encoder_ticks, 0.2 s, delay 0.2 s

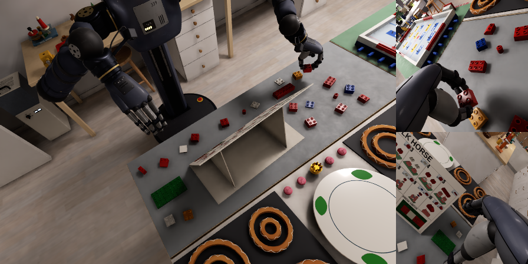R joints 85 43 -53 92 -112 91 -154, 610 -226 335, 0 0 -100, 97 25 0, 96, tips 15 -12 123, 21 106 124, 4 106 125, -13 107 122, -28 104 102. L joints 82 63 -96 91 48 -76 94, 580 464 74, 0 0 -100, -56 -83 0, 26, tips 15 -25 124, 24 -66 125, 6 -66 125, -10 -42 56, -21 -41 51. Torso joints 668. Base. Camera 1045 -235 796, -54 16 -83, 51 84 -17
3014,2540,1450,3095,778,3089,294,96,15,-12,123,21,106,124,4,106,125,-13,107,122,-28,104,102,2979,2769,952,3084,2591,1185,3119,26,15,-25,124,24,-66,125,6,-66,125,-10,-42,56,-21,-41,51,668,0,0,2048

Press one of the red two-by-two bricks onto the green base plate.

3019,2539,1451,3092,779,3092,293,96,15,-12,123,21,106,124,4,106,125,-13,107,122,-28,104,102,3025,2703,944,3188,2603,1089,3170,12,17,-44,119,23,-57,122,6,-56,122,-10,-43,55,-21,-42,50,664,0,0,2048
